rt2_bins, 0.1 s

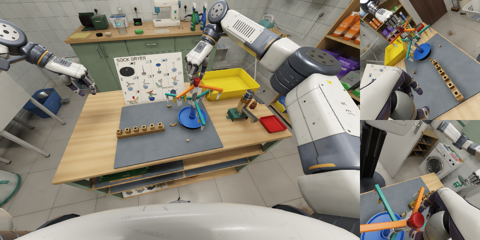R 594 -92 297, 0 0 -100, -63 78 0, 23, tips 15 20 124, 15 73 125, 6 43 74, -10 40 66, -22 39 59. L 537 364 282, 0 0 -100, -17 99 0, 14, tips 15 -26 124, 15 -67 125, 6 -43 74, -10 -41 66, -21 -39 60. Camera 126 -3 597, 63 -2 -78, -4 -100 0

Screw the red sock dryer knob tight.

0 128 128 128 128 128 128 212 128 130 128 128 127 128 128 128 128 128 128 128 128 128 128 128 128 128 128 128 128 217 128 128 128 128 128 128 128 128 128 128 128 128 128 128 128
